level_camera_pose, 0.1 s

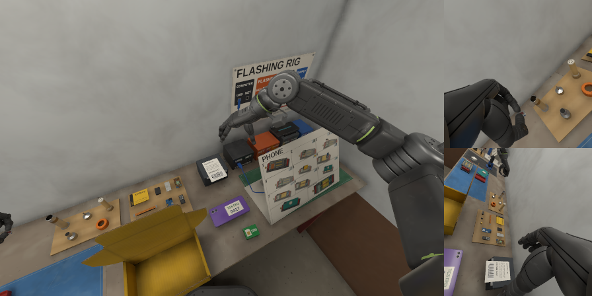R 49 359 376, 0 100 0, -99 0 15, 81, tips 13 -10 103, 18 89 104, 3 90 105, -11 90 102, -24 88 86. L -596 503 151, 1 100 0, 34 0 -94, 0, tips 15 -31 90, 15 -48 91, 5 -38 54, -8 -35 49, -18 -34 44. Base. Camera 1455, 0 72 69, 100 0 0
R512590344500600500401500515081t500500500i500500500m500500500r500500500l500500500 L351626288501600500534500406000t500500500i500500500m500500500r500500500l500500500 B500500500

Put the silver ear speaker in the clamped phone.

L340630274500600500563500422000t500496498i501502499
